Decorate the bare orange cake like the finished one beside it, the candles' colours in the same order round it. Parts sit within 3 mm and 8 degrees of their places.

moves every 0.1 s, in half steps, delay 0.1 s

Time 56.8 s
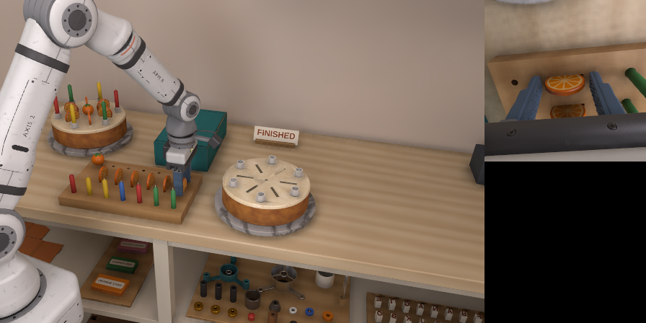C531 R470679514499600500479500402055e426558463

R500498500500500500486
hold
hold
hold
hold
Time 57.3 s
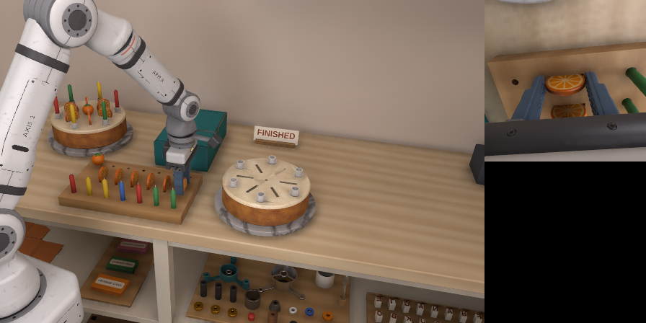C531 R470679514499600500479500402045e426558463

hold
R500498500
R500484500
R501466498501496498500
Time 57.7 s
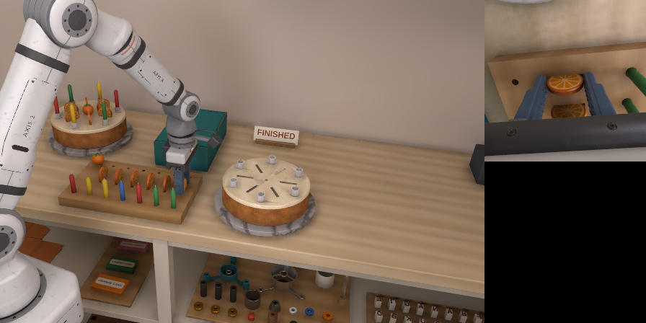C531 R470679514499600500479500402042e425557463

R506444499501484498500
R512430497500470500500
R524422498500462500500
R535420496500460500500
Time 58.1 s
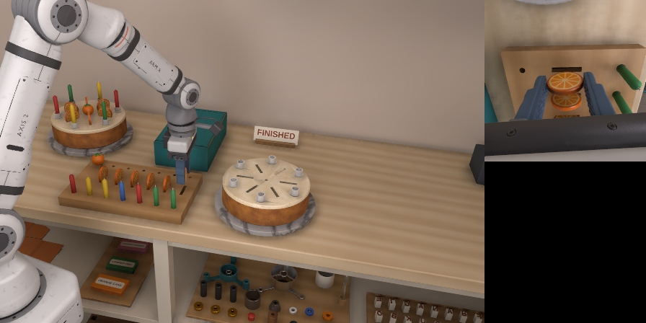C531 R472667514500600500493500400042e422553457

R546424495500458500500
R544442495500466500500
R525472496499482502500
hold
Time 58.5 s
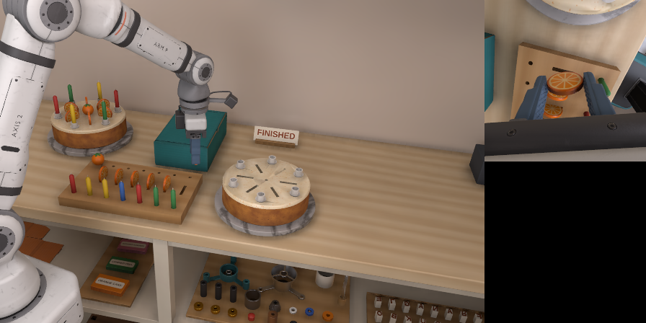C531 R480654513500600500518500402042e422553454

hold
R500500500
hold
R501490498500496500500
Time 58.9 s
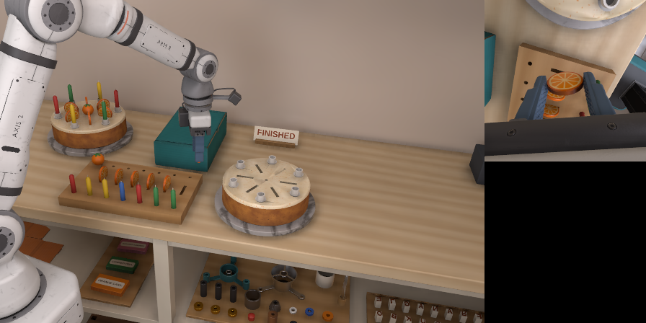C531 R480654512499600500519500402042e422553454

R503476500500488500500
R516454499500478500500
R532440497500468500500
R553438492500462500500
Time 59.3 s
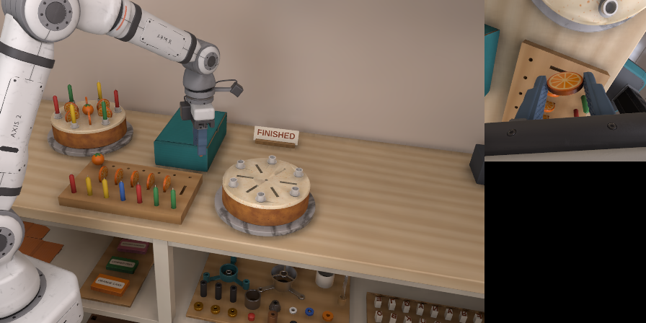C531 R483646512500600500532500405042e422552453

R570448490500460500500
R581464488500460500500
R587478490500460500500
R588488489500460500500
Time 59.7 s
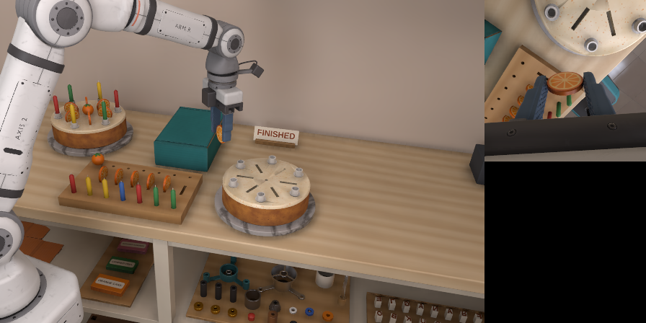C531 R498638510499600500557500418042e429555454

R590498490501460498500
R590508487501460498500
R588516489500460500500
R586524489500460500500
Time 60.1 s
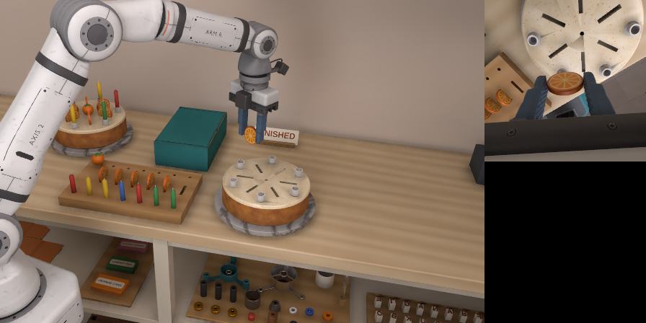C531 R516638508500600500578500437042e441563457

R583534490500460500500
R576544489501460498500
R567556490501460498500
R552562494501464498500
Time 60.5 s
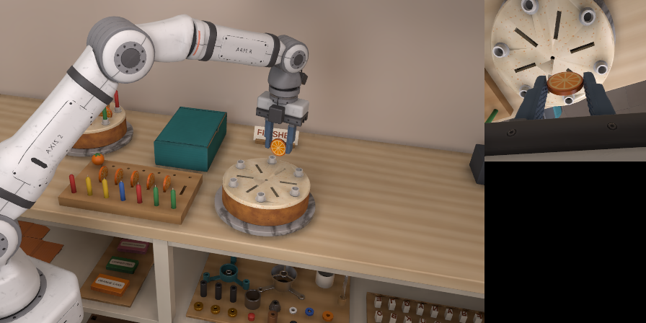C531 R532647506500600500592500461042e453573460

R534562495501468498500
R517550498501476498500
R506536499500486500500
R500520500500494500500
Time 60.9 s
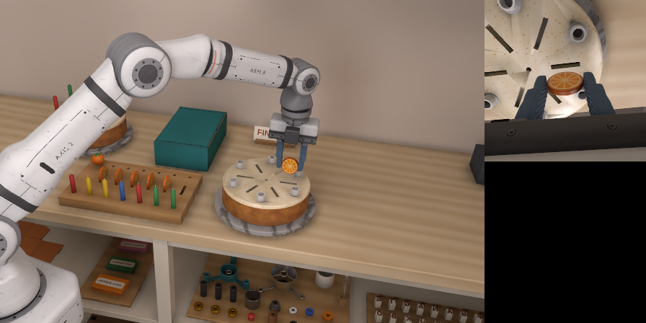C531 R537658505500600500598500478042e458579461

R500508500
hold
hold
hold
hold
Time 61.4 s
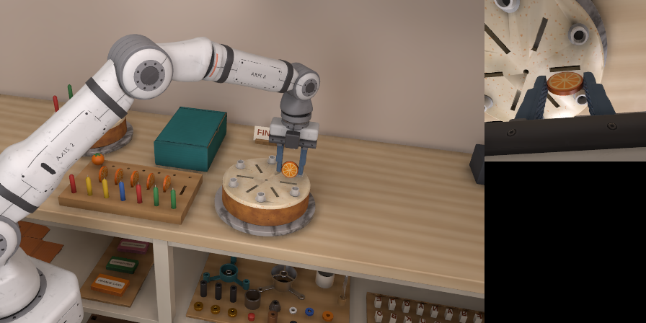C531 R537659505500600500598500479042e458579461

R498508499
R498516499
R498520499
R498518499
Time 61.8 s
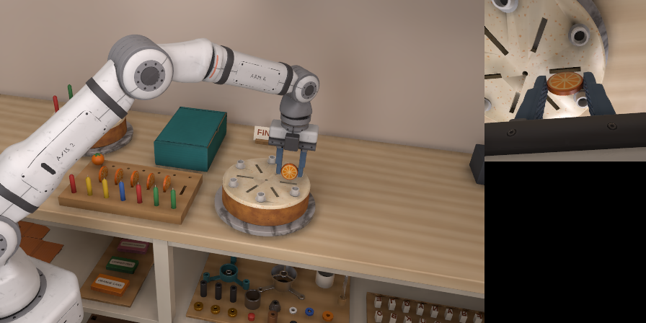C531 R537661505500600500598500479042e458579461

R500516500
R500516500
R500514500
R498512499
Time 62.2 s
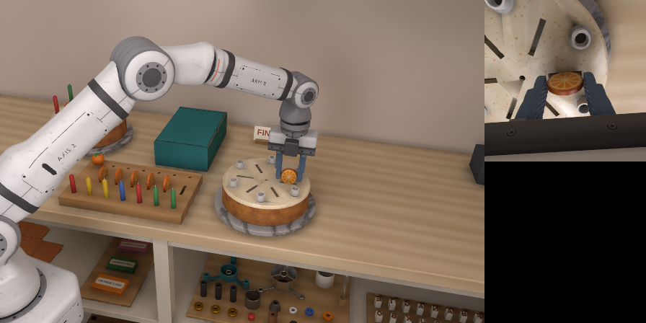C531 R537665505500600500598500479042e459580461

R500508500
hold
R500502500
hold
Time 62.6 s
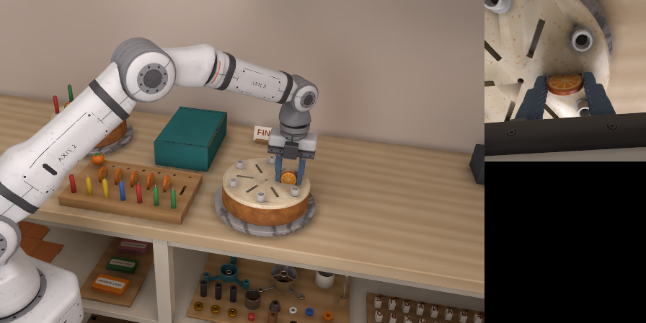C531 R537666505500600500598500479042e459581462

hold
hold
R500500500500498500513
hold
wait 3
